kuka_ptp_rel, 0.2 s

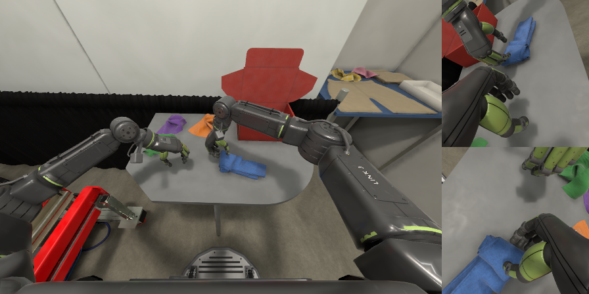R joints 79 10 -85 69 83 -80 -24, 509 -4 863, -7 -44 -90, 12 89 -44, 33, tips 15 23 124, 21 70 126, 4 70 126, -13 71 122, -28 73 110. L joints 51 54 -53 106 86 -66 -27, 453 178 878, 0 0 -100, -37 93 0, 41, tips 15 -19 124, 21 -75 125, 4 -75 125, -13 -75 122, -28 -77 109. Torso joints 393. Base. Head 0 48. Camera 102 2 1360, 67 0 -74, 0 -100 0

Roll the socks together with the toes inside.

R: PTP_REL {A1 0.14, A2 -6.29, A3 -2.86, A4 -7.39, A5 -1.56, A6 -2.81, A7 -1.60}
R: GRIP(32.3)
L: GRIP(41.0)
